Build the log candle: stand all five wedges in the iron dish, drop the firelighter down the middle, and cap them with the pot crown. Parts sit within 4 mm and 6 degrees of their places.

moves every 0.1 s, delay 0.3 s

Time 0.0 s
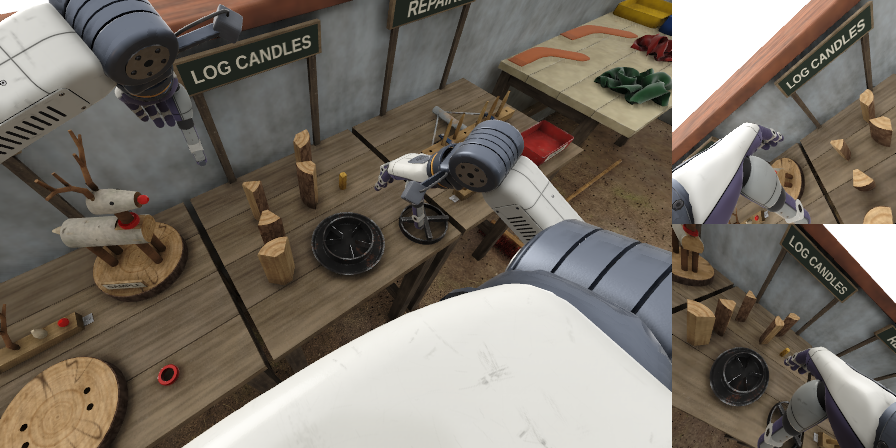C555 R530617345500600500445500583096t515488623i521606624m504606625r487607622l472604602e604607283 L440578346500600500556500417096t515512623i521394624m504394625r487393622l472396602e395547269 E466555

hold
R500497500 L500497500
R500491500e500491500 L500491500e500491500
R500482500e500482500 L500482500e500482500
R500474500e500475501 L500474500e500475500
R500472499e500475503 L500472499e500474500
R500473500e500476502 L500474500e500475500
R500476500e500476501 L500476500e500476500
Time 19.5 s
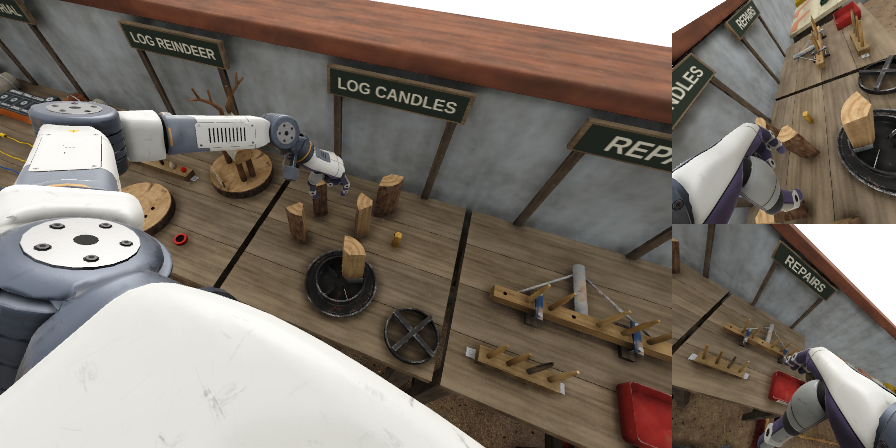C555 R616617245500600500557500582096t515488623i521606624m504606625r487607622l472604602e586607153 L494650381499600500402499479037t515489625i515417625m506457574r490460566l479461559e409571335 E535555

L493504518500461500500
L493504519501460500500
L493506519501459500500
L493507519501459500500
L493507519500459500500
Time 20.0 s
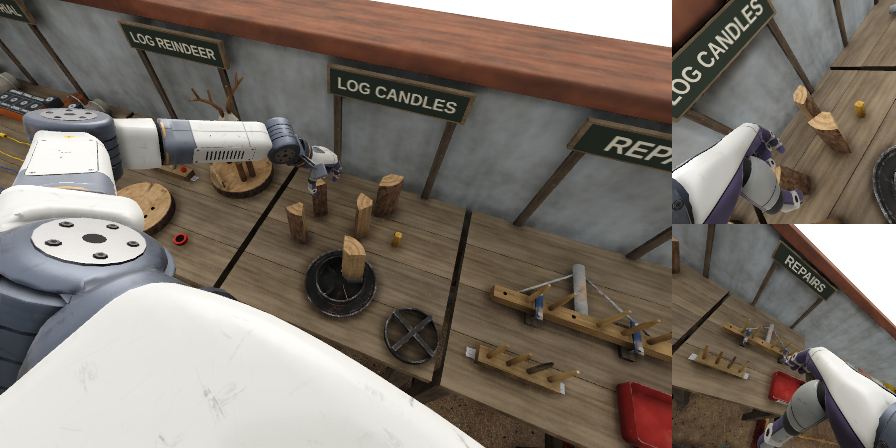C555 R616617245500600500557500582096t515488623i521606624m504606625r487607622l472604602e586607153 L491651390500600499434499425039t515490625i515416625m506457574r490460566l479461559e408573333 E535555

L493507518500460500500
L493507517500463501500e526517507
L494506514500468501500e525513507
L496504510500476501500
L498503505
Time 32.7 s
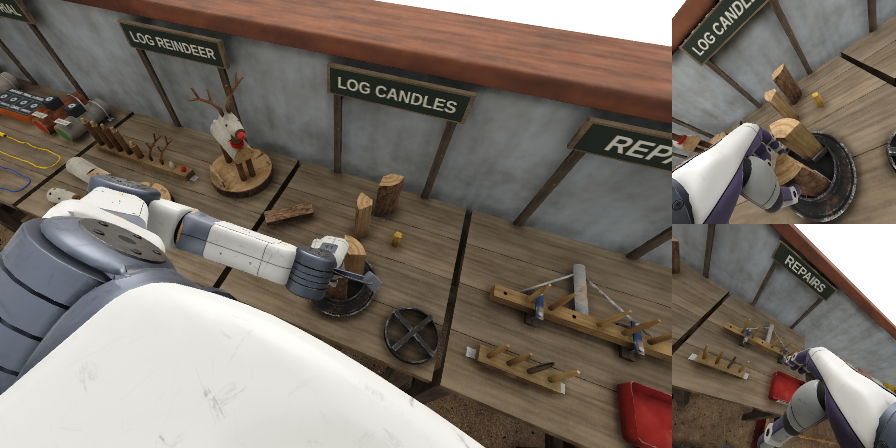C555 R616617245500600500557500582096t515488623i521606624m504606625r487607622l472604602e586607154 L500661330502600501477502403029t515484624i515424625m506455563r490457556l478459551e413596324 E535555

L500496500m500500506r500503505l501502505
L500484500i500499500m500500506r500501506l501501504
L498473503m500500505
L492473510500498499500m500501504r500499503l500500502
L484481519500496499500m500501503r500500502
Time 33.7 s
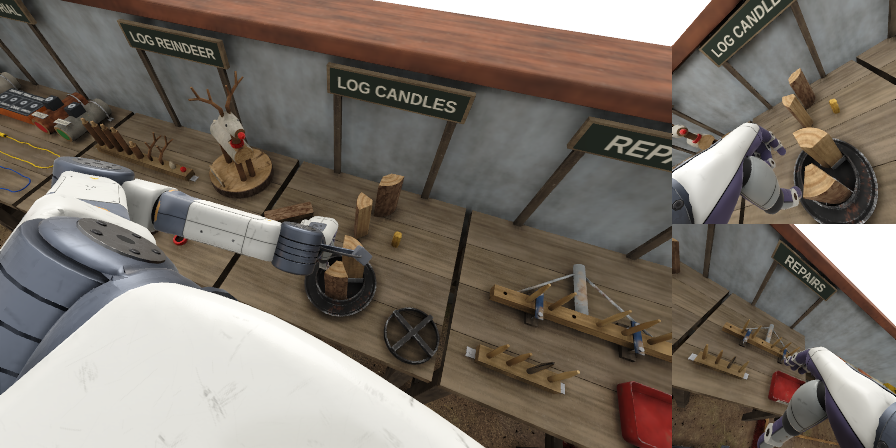C555 R616617245500600500557500582096t515488623i521606624m504606625r487607622l472604602e586607154 L493651339504600501482502402033t515486624i515420626m506457574r490459565l478461558e407588325 E535555

L463504542500491496500
L463506542500491495500
L463509541500491494500
L462514540501490493500
L462518538501490492500
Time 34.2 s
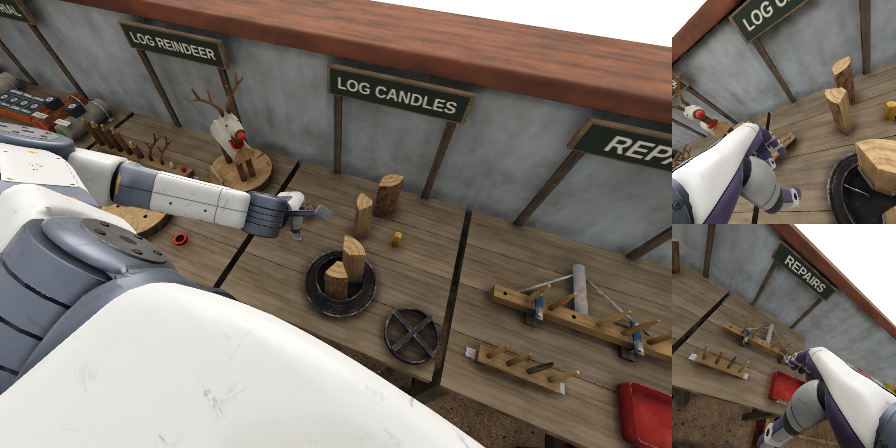C555 R616617245500600500557500582096t515488623i521606624m504606625r487607622l472604602e586607153 L475654359511599503498503400033t515486624i515420626m506457574r490460566l478461559e396571323 E535555

L463524535501490490500
L464527532501490488500
L464531529501490487500
L465531527501491487500
L471527523500492489500
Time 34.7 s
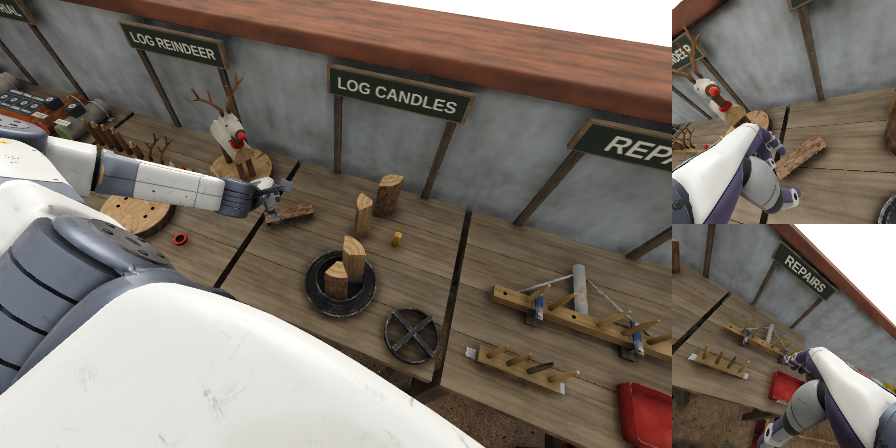C555 R616617245500600500557500582096t515488623i521606624m504606625r487607622l472604602e586607153 L458662378524597507514503401033t515486624i515420626m506457574r490460566l478461559e392565321 E535555

L478521517500494492500
L488512510
hold
hold
L500499499500499500500
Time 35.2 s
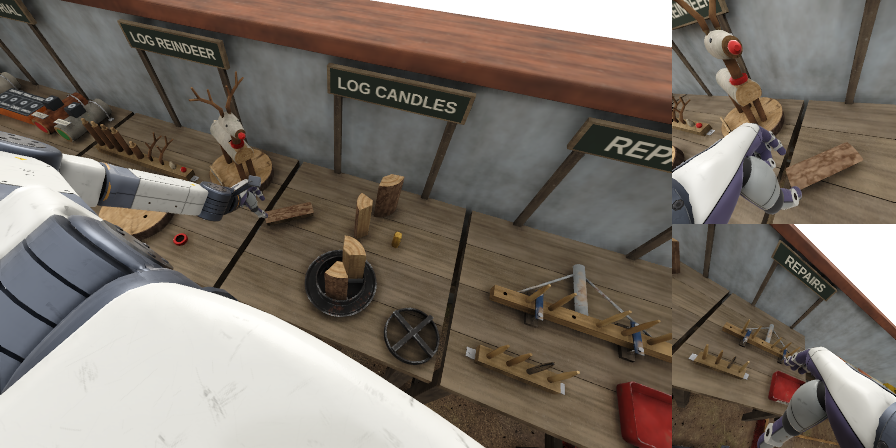C555 R616617245500600500557500582096t515488623i521606624m504606625r487607622l472604602e586607153 L444675389540591511527500404033t515486624i515420626m506457574r490460566l478461559e392571319 E535555

L500500500
L500500500
hold
Lt500501500i500498500m500500501
Lt500507501i502491501m499498514
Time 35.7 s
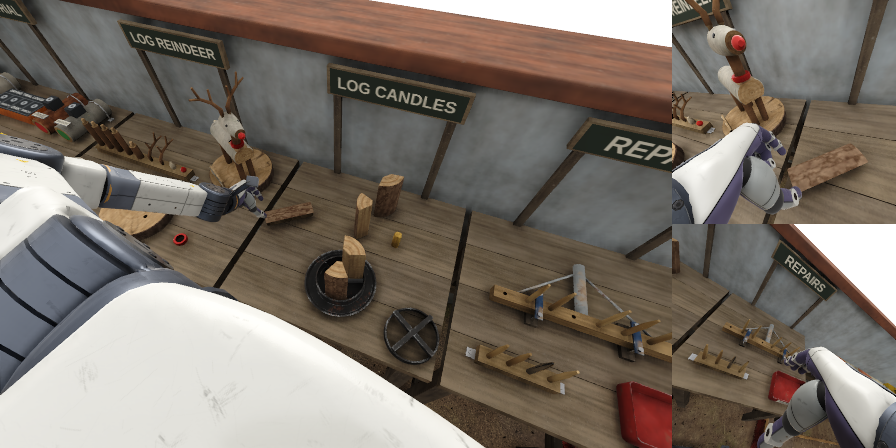C555 R616617245500600500557500582096t515488623i521606624m504606625r487607622l472604602e586607153 L444675389540591512528500404033t515486624i515420626m506457574r490460566l478461559e392572319 E535555

Lt500516501i505484501m498487534
Lt500522499i505479499m499457546
Lt501518498i506486499m501447534
Li504491498m502454514
Lm501476502
Lm500489500
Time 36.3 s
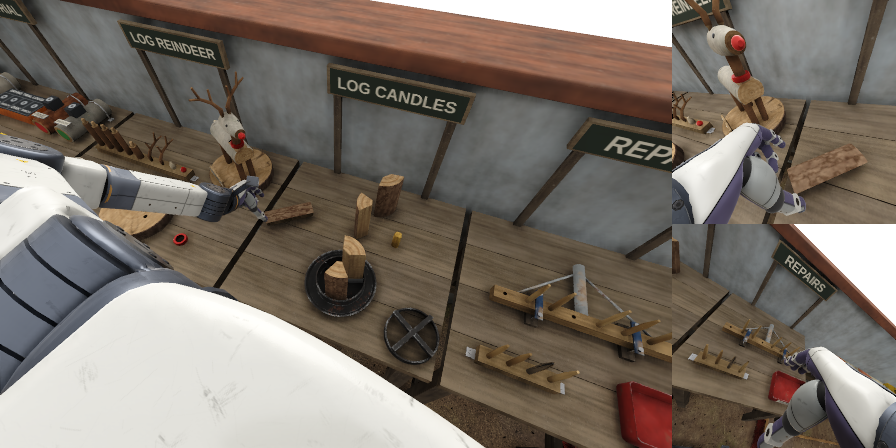C555 R616617245500600500557500582096t515488623i521606624m504606625r487607622l472604602e586607153 L444675389540591512528500404065t515502625i519403626m504442611r490460566l478461559e392572319 E535555

Li501502501m500501500
L503507501t500488501i500514501m500511499e504505503
L508517502t500484501i500511501m500511500
L511524503t499486501i500511500m500512500
L512526504t499489500i500510500m500512500
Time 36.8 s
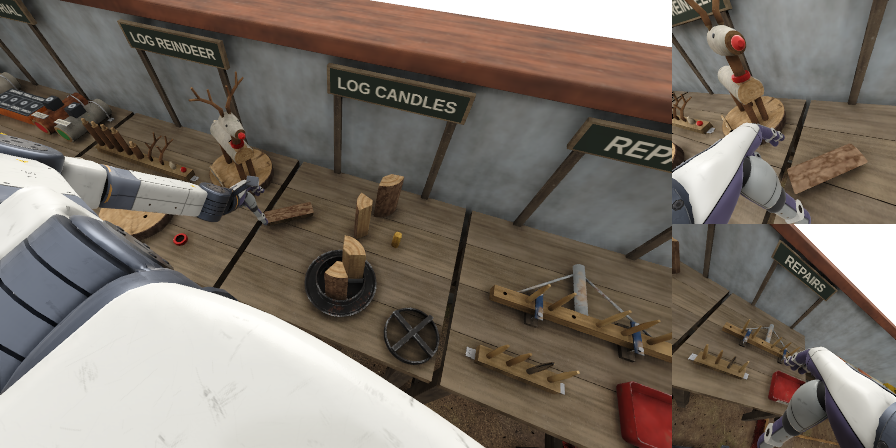C555 R616617245500600500557500582096t515488623i521606624m504606625r487607622l472604602e586607153 L444675389540591512528500404096t515512623i524394624m506395626r490460566l478461559e392572319 E535555

L511523504t500496500i500502500m500502500r500500499
L509519502t501489500i500504500m500504500r500499498l501500498
L507515501t500497500i500503500m500503500r500499500l501500500
L506514501i500503500r500500501
L504511502t500501500i500499500m500501500
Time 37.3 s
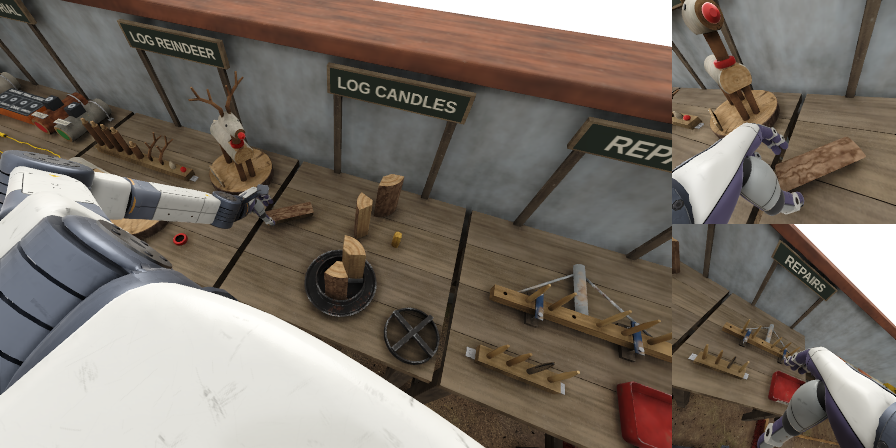C555 R616617245500600500557500582096t515488623i521606624m504606625r487607622l472604602e586607153 L448685391541591512528499404065t515492625i523413626m506413625r490460566l478461559e398582320 E535555

L502506501t500492499i500502499m500503499r500500499l500500499
Lt500501500i500499500m501500500r499500500l500500501
Lt500496500i500503500m500504500r500500499l500500499
Lt500497500i500505500m500505500r500500501l500500501
Lt500496500i500504500m500505500
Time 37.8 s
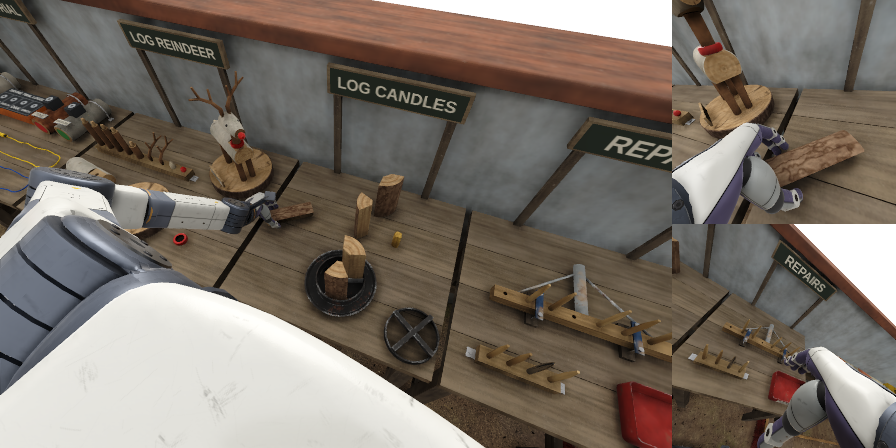C555 R616617245500600500557500582096t515488623i521606624m504606625r487607622l472604602e586607153 L451691392541591512528500404057t515487625i523415626m506416625r490460566l479461559e401588320 E535555

Lt500496500i500505500m500505500
Lt500497500i500505500m500505500
Lt500497500i500505500m500505500
Lt500496500i500505500m500505500
Lt500496500i500505500m500505500
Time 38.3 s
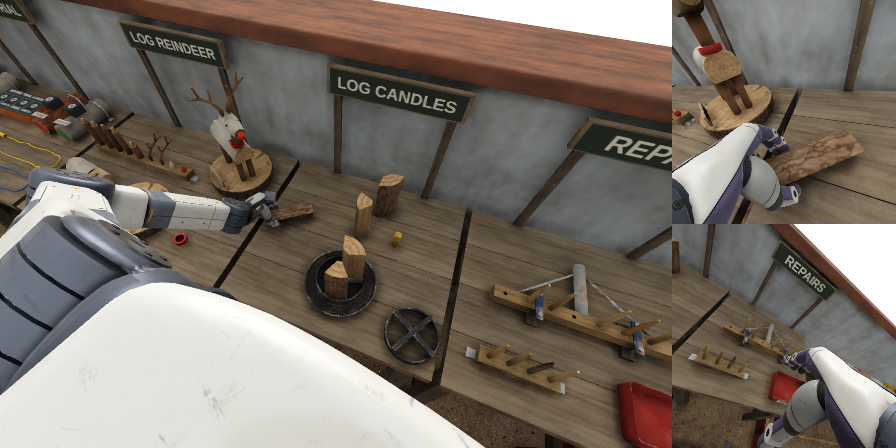C555 R616617245500600500557500582096t515488623i521606624m504606625r487607622l472604602e586607153 L451691392540591512528500404046t515482624i523420626m506423625r490460567l479461560e401588320 E535555

Lt500496500i500505500m500505500
Lt500499500i500501500m501500500
Lt500491498i500504499m500503499r500500498l500500499
Lt501482495i499508498m500506497r500500497l500500497
Lt502478494i499511498m499510497r500500497l501500497
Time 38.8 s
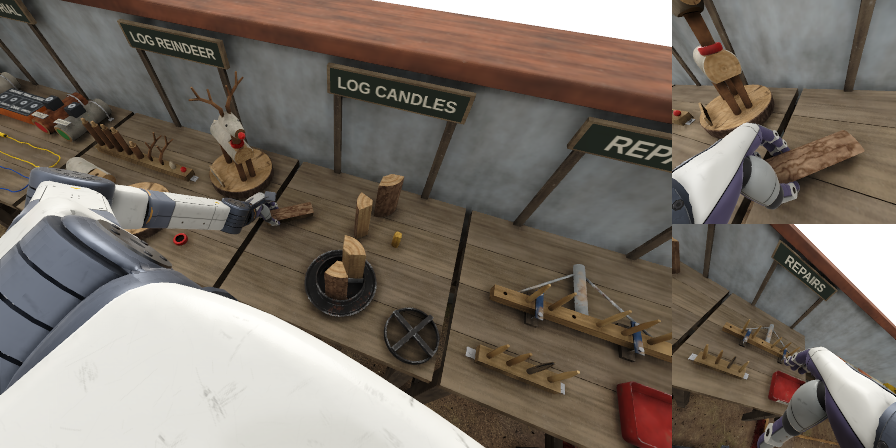C555 R616617245500600500557500582096t515488623i521606624m504606625r487607622l472604602e586607153 L451691391540591512528500404035t515479625i524427626m506430625r490460567l479461560e401588320 E535555

Lt502483495i499510498m499509497r500500497
Lt501489498i499510498m499509498r500500497l501499498
Li499509497m500507498r500500497l500500498
Lt500492498i499509498r500500497l500500498
Lt501490497i500508498m500505499r500500497l500500498
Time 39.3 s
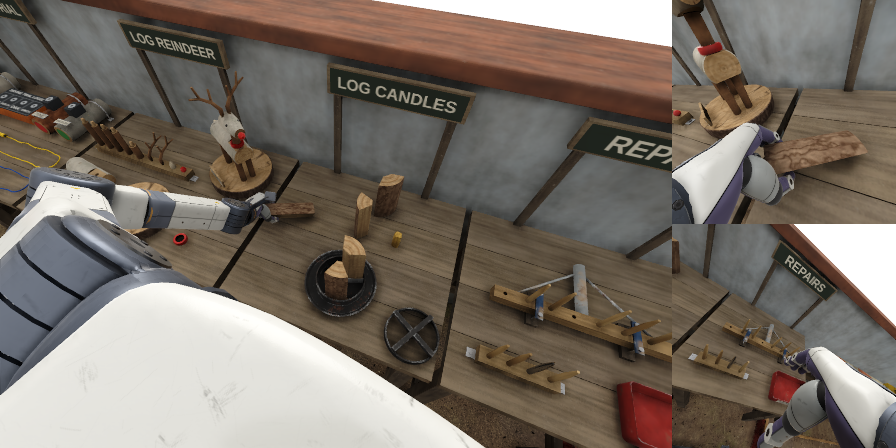C555 R616617245500600500557500582096t515488623i521606624m504606625r487607622l472604602e586607153 L451691391540591512528500404013t516463621i523434624m506437623r490460563l479461557e401588320 E535555

L501499500i500507499l500499498
L502497500500500502500t501492497i500507498m500502500r500499497l500499498
L502495501500501504500t501495499i500502500m500501501l500499498
L504493502499501506500t500502502i500499501m500499502l500499498
L505491502498502508500t500504502i500498501r499499499
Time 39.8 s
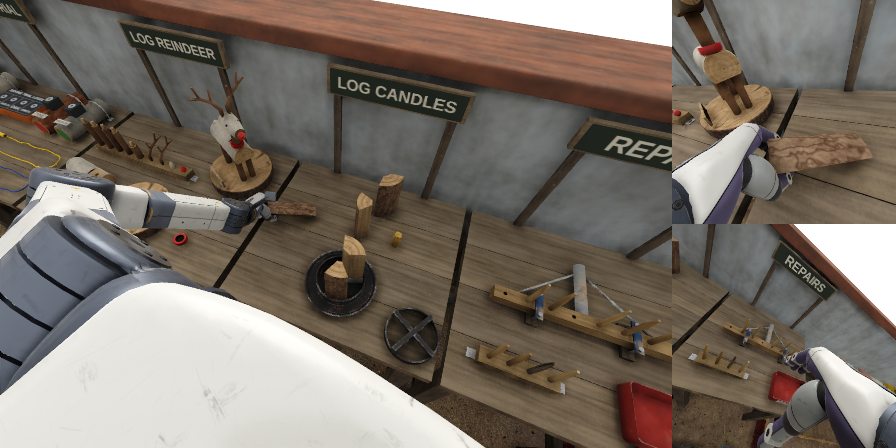C555 R616617245500600500557500582096t515488623i521606624m504606625r487607622l472604602e586607153 L451691391540591512528500404000t516456620i523443623m506445621r490460559l479460553e401588320 E535555

L506488503497503511500t499512504i501494502m501500503r500501509l501502508
L507486503497505513500
L508485503497508514500m500503501
L508486502498510515500m500505500l500500502
L508486502498512515500t500493498i499503499m500503498
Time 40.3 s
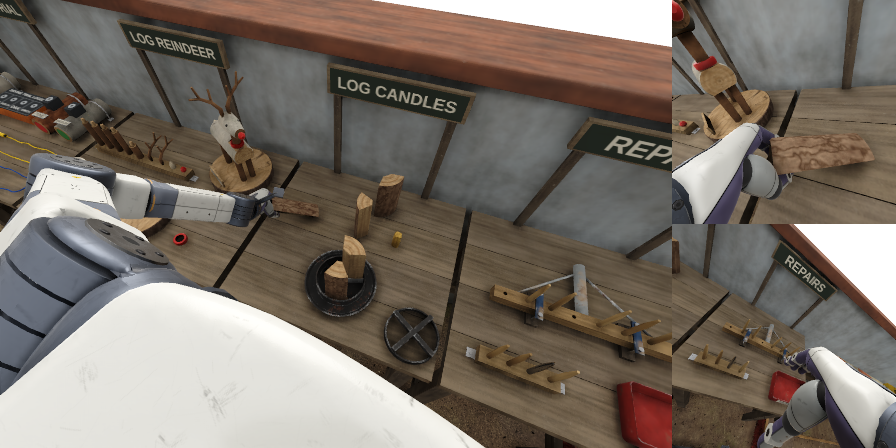C555 R616617245500600500557500582096t515488623i521606624m504606625r487607622l472604602e586607153 L452687392530595509526501403003t516460622i523441624m506444624r490459559l479460553e402584324 E535555

L508487502499513515500t501489497i499505499m500503498r500500497l500500497e507490511
L508487503499514515500e507491510
L508488502500514514500t500494499r500500497
L509489501501515514500t500497500i500504499r500500497l501499498
L508491501502516513500t500497499m500502499l501499498
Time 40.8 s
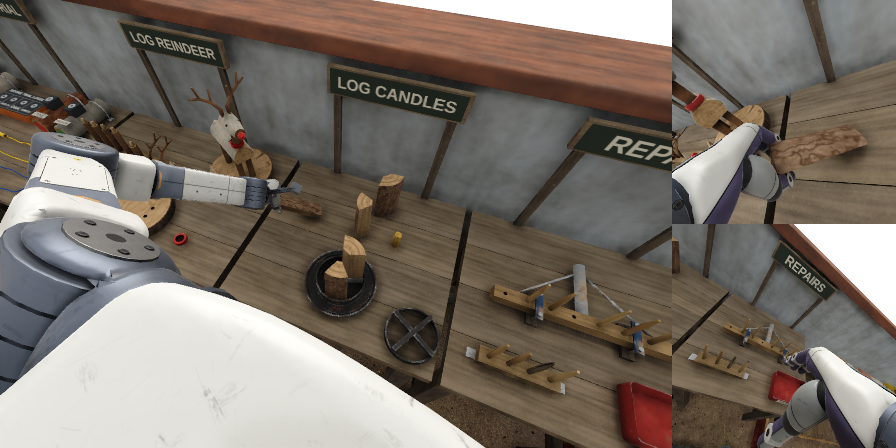C555 R616617245500600500557500582096t515488623i521606624m504606625r487607622l472604602e586607153 L455681393507600502509502400004t515462623i523439625m506449624r490460565l479461559e405579329 E535555

L507491501502516513500t500496498r500500497l501499498
L507492501502515512500t500496499r500500497l500500498
L507492501503515512500l500500498
L507493501504516511500t500496499i500501500m499503499r499499498l500500498
L506494500505517511500i500502500l500499498
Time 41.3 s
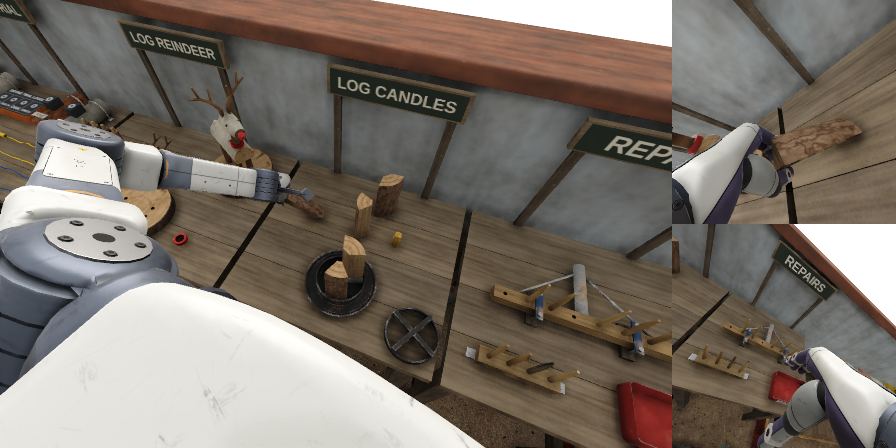C555 R616617245500600500557500582096t515488623i521606624m504606625r487607622l472604602e586607153 L458676394485599505483502401000t516457622i523443624m507449624r491460560l479460555e407576331 E535555

L506494500505517511500t500495499m499504499
L505495500506517511500t500495498r500499499l500499499
L506495500507517510500t500496499m500503499r500499499
L505496500507516510500t500495498i499502499m500504498r500499499l500499499
L505497499507516509500t500493498i499503499m500505498r500498499
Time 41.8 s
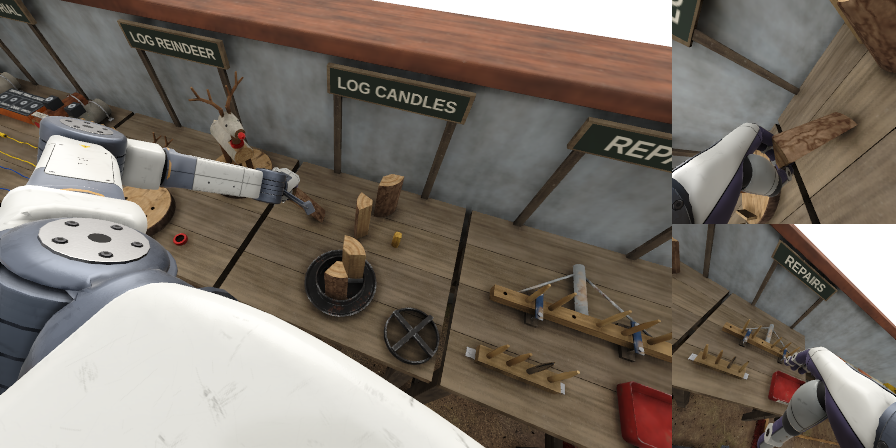C555 R616617245500600500557500582096t515488623i521606624m504606625r487607622l472604602e586607153 L461672395469593518457503410000t516456622i523444624m506450624r490459557l479459552e408576332 E535555

L504498499506513507500t500495498i500502499m500504498
hold
L501500500t500496499i500501500m500503499
L501500501500500500500
hold
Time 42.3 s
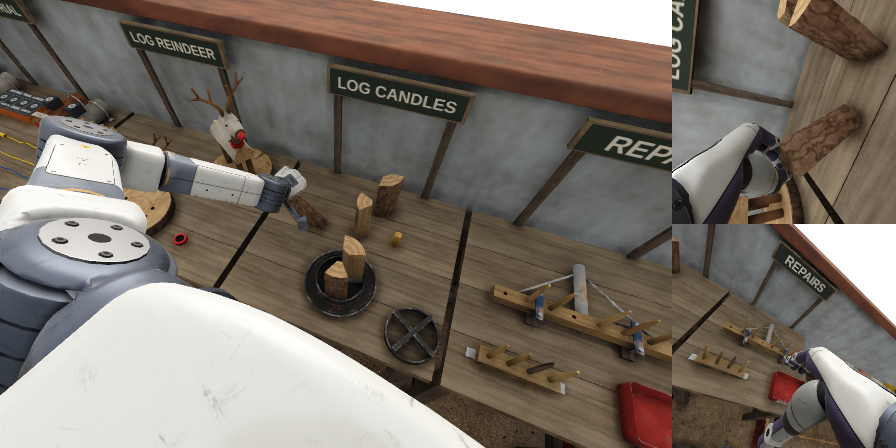C555 R616617245500600500557500582096t515488623i521606624m504606625r487607622l472604602e586607153 L463670395462585537434503425000t516456623i523445624m506450624r490457556l478458551e407576332 E535555

Lm499504498
L500500500t500495498i500502499
hold
L501499500m500504498
L503499500500500501500
L504498500
